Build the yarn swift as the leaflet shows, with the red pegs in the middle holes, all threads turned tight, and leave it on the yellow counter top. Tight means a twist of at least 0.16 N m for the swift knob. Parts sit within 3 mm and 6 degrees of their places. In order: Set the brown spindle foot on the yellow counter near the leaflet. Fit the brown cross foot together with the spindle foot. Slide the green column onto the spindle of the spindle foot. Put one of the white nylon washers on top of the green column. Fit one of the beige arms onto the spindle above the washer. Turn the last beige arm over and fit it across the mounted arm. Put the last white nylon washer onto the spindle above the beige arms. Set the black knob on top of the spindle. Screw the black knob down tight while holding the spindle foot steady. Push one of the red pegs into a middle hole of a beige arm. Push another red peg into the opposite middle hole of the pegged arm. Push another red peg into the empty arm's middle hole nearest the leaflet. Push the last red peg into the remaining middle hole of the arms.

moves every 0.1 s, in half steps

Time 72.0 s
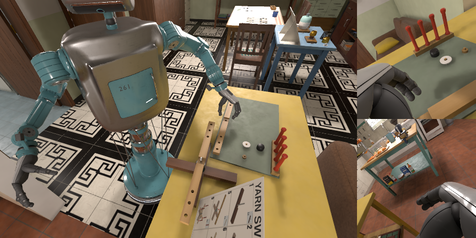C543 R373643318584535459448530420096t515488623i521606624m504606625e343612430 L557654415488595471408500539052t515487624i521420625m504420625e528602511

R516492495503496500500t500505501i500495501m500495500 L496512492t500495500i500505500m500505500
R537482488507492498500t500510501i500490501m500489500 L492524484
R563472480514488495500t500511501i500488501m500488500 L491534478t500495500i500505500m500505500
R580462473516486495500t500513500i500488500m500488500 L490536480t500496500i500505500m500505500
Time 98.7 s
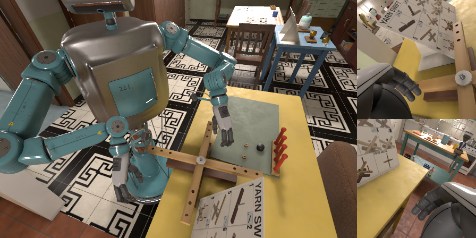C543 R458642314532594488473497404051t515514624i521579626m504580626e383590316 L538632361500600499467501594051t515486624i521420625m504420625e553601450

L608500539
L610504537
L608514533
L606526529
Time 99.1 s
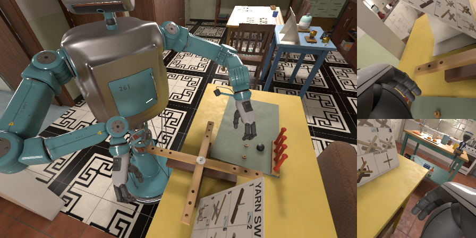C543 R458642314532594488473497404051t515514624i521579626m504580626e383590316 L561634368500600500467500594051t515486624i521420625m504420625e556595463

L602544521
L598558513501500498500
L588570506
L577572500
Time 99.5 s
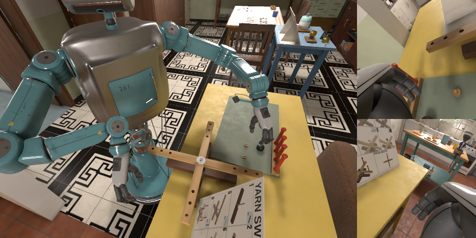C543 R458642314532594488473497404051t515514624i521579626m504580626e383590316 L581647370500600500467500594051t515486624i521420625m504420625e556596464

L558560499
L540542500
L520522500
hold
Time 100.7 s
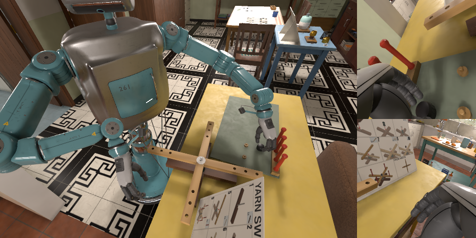C543 R464642317544590497492501400039t515520624i521574625m504574625e379590317 L588662371499600500468500595035t515478624i521428626m504428626e553602459

R532496511504470481500e474492501 L500526500499500504500t500498500i500504500m500504500
R533496512504468481500e474490501 L500514500t500497500i500505500m500505500
R533498512503468482500 L500504500500500500500t500497500i500503500m500504500
R533498510502470481500t500501500 Lt500493499i500503499
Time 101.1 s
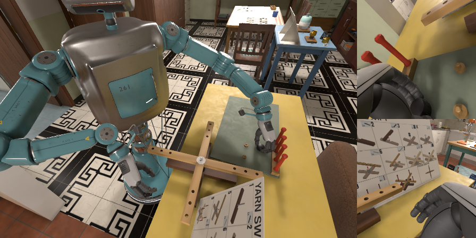C543 R472641320554583511516502401039t515519624i521573626m504574626e374589317 L588664370498600499468500595027t515475624i521433625m504433625e552603458

R533498510503470480500 L500500500500500497500t501487497i500507498m501504498
R533498510504468481500 Lt501484496i499509498m501505498
R532498511503470482500 L500498500501500498500t501487497
R528498509502474484500 L500490500t501489497
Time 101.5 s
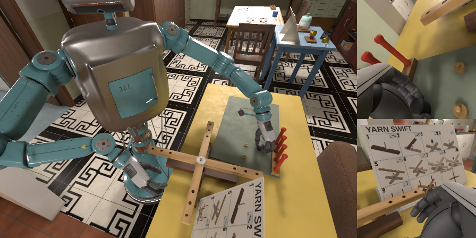C543 R479640322561575525537501407038t515520624i521573626m504574626e371589318 L588664370499600500468500595024t515472624i521434625m504433625e552603458

R522498507502478487500 L498478499t501490498i500507499
R512498504 L493460500t501492498i500505499m500504499e510478513
L482444501t501493498i500504499
R502500501501500498500 L457432500t501495499i500503499m500502500
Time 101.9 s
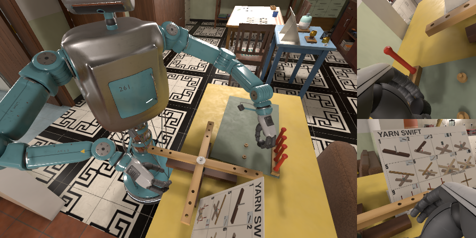C543 R481640323562572530544500410038t515520624i521573626m504574626e371590318 L585655371499600500468500595024t515473624i521434625m504433625e554599461

L434424501t501496499i500502499
L421424498
L415430494t500496499m500502499
L406446485
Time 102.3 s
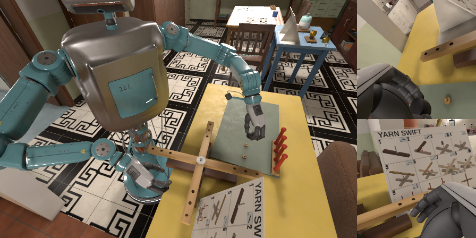C543 R482640324562572531544500410038t515520624i521573626m504574626e371590318 L568639370500600499467500595025t515473624i521433625m504433625e556595465

L401460478500500500500t500495499i499503499m500503499
L397476470t500493499i499504499
L395488466
L393496462502500501500t501492498i500505499m500503499
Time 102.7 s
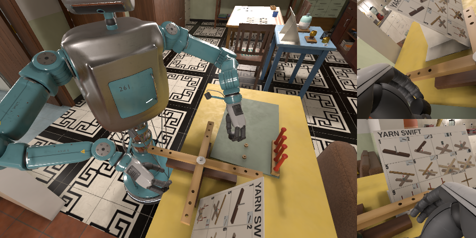C543 R482640324562572531544500410038t515520624i521573626m504574626e371590318 L546635364500600499467501594024t515473624i521434625m504433625e555598459

L394498461
L397500458t501493498i500504499e478524426
L400500453t501494499e473522420
L412500441e466520412
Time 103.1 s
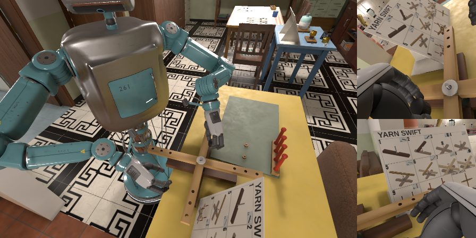C543 R482640324562572531544500410038t515520624i521573626m504574626e371590318 L524635354500600500467500594024t515473624i521434625m504433625e550604443

L426504435e463516412
L454514448
L478524469
L494518488t500494499i500503500
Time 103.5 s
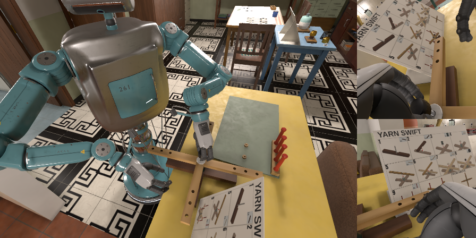C543 R482640323562572531544500410038t515520624i521573626m504574626e371590318 L516638345500600500467500594024t516473624i521434625m504433625e544607430

hold
hold
Lt500495499i500502499m500502500
Lt500496499
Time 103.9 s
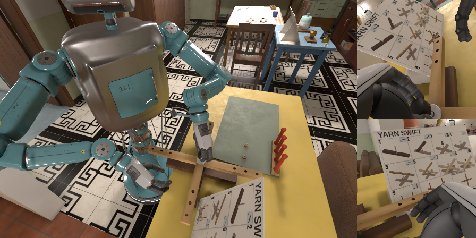C543 R482640323562572531544500410038t515520624i521573626m504574626e371590318 L516638345500600500467500595025t515473624i521434625m504433626e543607430

L500504500499500502500t500498500i500501500m500501500
L500508500497500508500
L502510501497500508500
L502508501
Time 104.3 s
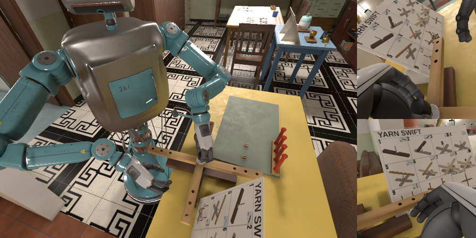C543 R482640324562572531544500410038t515520624i521573626m504574626e371590318 L516640345496600498467500595026t515474625i522433626m504433626e544608432

L499508502499500502500t500498499i500500499
L498508499
L498510499t500499500
L500514500t500497499i500501500
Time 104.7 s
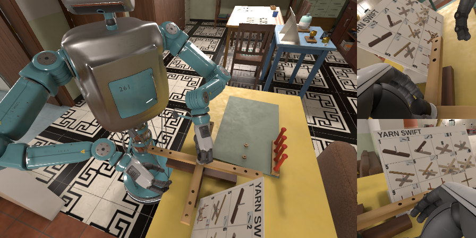C543 R482640324562572531544500410038t515520624i521573626m504574626e371590318 L515642345495600498467500594026t515474625i522433625m504433626e543609433

L500512500500508500500t500493499i499504500m500503499
L500506500500522500500t501492498
L502502501500548500500
L502502501500576500500t500494499
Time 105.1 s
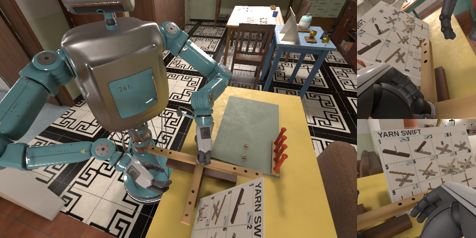C543 R482640324563572531544500410038t515520624i521573626m504574626e371590318 L515643345495600499492500600024t516473624i521434625m504434625e545608435

L502502501500594500500t499495499m501501499
L503502502500602500500t498496499i500502499
L504502501500602500500t498497499
L503502500502602501500m500502500
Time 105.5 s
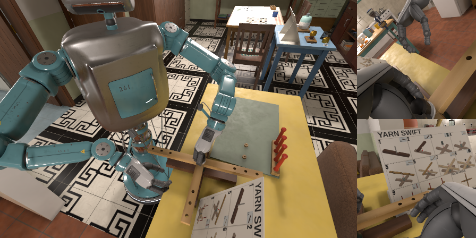C543 R481640324563572531544500410038t515520624i521573626m504574626e371590318 L516643345496600503560500580025t516473624i521433625m504433625e548601433

L503502500502602501500t499494499i500504500m500503500
L502502501500604500500t499491498i500506499
L502502501500604500500m500503499
L501502498500604500500t498493499i500505499
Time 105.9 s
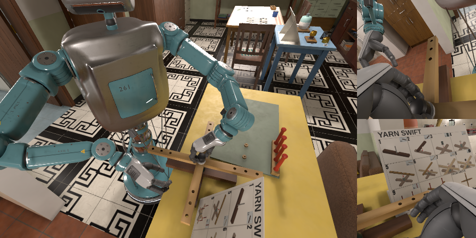C543 R482640324562572531544500410038t515520624i521573626m504574626e371590318 L516643345499600504598501518024t516473624i521434625m504433625e542597417

L501502498500604500500t499494499i500504499m500502499
L501502498501604498500t498495499i500503499
L500502500501580498500t498496499i500502499
L500500500501540498500t498497500m500501500
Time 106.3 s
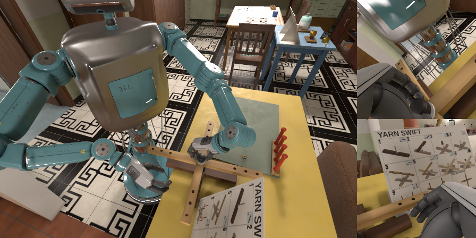C543 R481640323563572531544500410038t515520624i521573626m504574626e371590318 L517643345501600504590501457025t516473624i522434625m504433625e526588398

R500500500 L500500500501512498500m500502500
Lt498497499
Lt499497499
R501504498 L500502500t499498499i500501500m500501499
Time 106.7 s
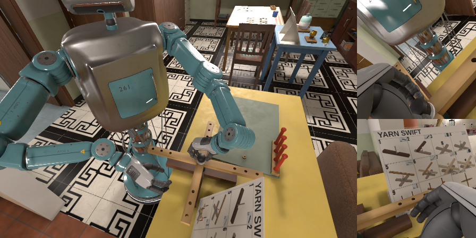C543 R481640323562572531544500410038t515520624i521573626m504574626e371590318 L517643345501600504589500455025t515473624i522434625m504433626e524587396

R508520499e513506500 L500502500496500502500t500499500m500501500
R518540499 L502502501492498504500t500500501i500499500m500499500
R528562499 L499500502493496502500t500501500i500499500m500498500
R537576498499500502500 L497500500497492500500t500502500i500498500m500498500
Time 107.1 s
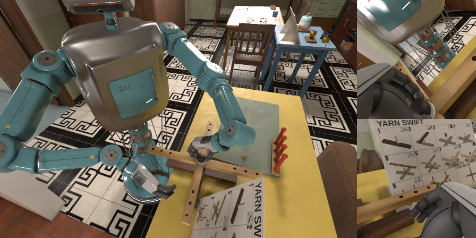C543 R486650323562572531544500410038t515520624i521573626m504574626e375594319 L517643345500600500590500457027t515474625i522432625m504431625e527589399

R540570497 L497500498500480500500t500503500i500497500m500497500
R541556498e549534512 L498500499500464500500t499507500i500494500m500495500
R541540498e546524509 L500500500500432500500e558528563
R538530499e541520508 L502500501500404500500t500504500
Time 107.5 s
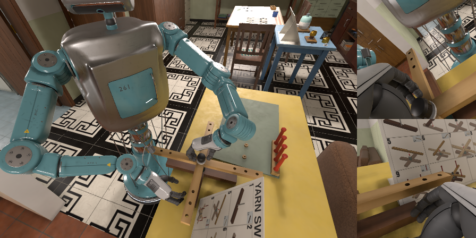C543 R495661322562572531544500410038t515520624i521573626m504574626e385602321 L516643345501600500600499493039t515481625i522427625m504427626e534592407

R524520501 L500502503499390502500t500501500i499499500
R510514500 L499500502499386502500
L497498500499388502500
Ri500501500 L497500498499390502500
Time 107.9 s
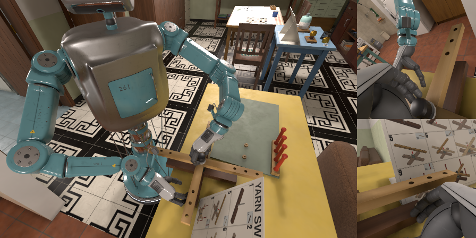C543 R497663322562572530544499410038t515520624i522573626m504573626e388604322 L516643345501600500573499568040t515481625i521426625m504426626e546600427

Rm500501499 L500502497499394502500
R499508502 L498500499499396502500e501526536
L500500497499394502500
Ri499502500 L501500496499388502500
